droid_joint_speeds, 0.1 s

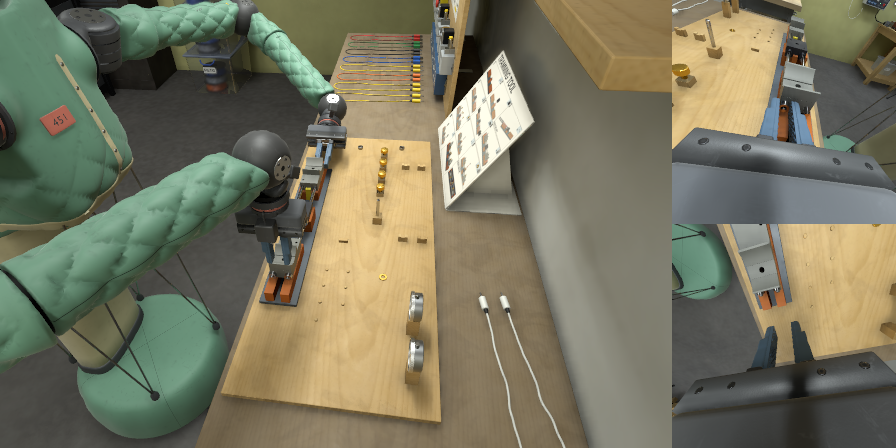R joints 97 56 -98 120 -88 86 -27, 667 -235 163, 0 0 -100, 100 1 0, 21. L joints 73 68 -96 111 158 -42 83, 661 220 62, 0 -95 -31, -100 0 0, 14. Torso joints 679. Base. Camera 866 -743 720, -13 73 -67, 99 15 -3

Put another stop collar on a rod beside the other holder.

[0.00, 0.00, 0.00, 0.00, 0.00, 0.00, 0.00, 0.81, 0.00, -0.01, 0.00, -0.01, 0.00, -0.03, 0.00, 0.74, 0.000, 0.000, 0.000, 0.00]
